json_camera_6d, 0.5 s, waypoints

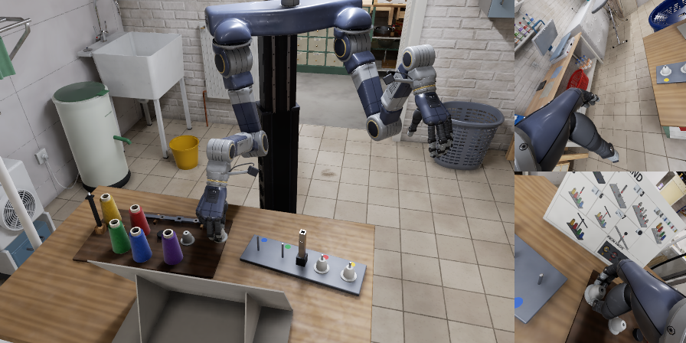R -110 175 1156, 4 82 57, -25 56 -79, 22, tips 15 28 124, 24 66 125, 6 65 125, -10 42 56, -22 41 51. L 468 -81 1128, 3 82 57, -26 -55 80, 96, tips 15 12 123, 21 -106 124, 4 -106 125, -13 -107 122, -28 -104 102. Base. Camera 1756, -4 -82 -57
{"right": {"position": [-0.110, 0.175, 1.156], "rotation": [0.967, 0.115, -0.227, -0.252, 0.557, -0.791], "gripper": 0.022, "thumb": [0.015, 0.028, 0.124], "index": [0.024, 0.066, 0.125], "middle": [0.006, 0.065, 0.125], "ring": [-0.010, 0.042, 0.056], "little": [-0.022, 0.041, 0.051]}, "left": {"position": [0.468, -0.081, 1.128], "rotation": [-0.965, 0.176, -0.195, -0.260, -0.545, 0.797], "gripper": 0.096, "thumb": [0.015, 0.012, 0.123], "index": [0.021, -0.106, 0.124], "middle": [0.004, -0.106, 0.125], "ring": [-0.013, -0.107, 0.122], "little": [-0.028, -0.104, 0.102]}, "base": [0.000, 0.000, 0.000]}

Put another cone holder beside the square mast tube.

{"right": {"position": [-0.005, 0.156, 1.117], "rotation": [0.987, 0.059, -0.150, -0.157, 0.572, -0.805], "gripper": 0.007, "thumb": [0.016, 0.038, 0.121], "index": [0.023, 0.060, 0.124], "middle": [0.006, 0.061, 0.124], "ring": [-0.011, 0.043, 0.055], "little": [-0.021, 0.041, 0.052]}, "left": {"position": [0.468, -0.081, 1.128], "rotation": [-0.965, 0.176, -0.195, -0.260, -0.544, 0.797], "gripper": 0.096, "thumb": [0.015, 0.012, 0.123], "index": [0.021, -0.106, 0.124], "middle": [0.004, -0.106, 0.125], "ring": [-0.013, -0.107, 0.122], "little": [-0.028, -0.104, 0.102]}, "base": [0.000, 0.000, 0.000]}
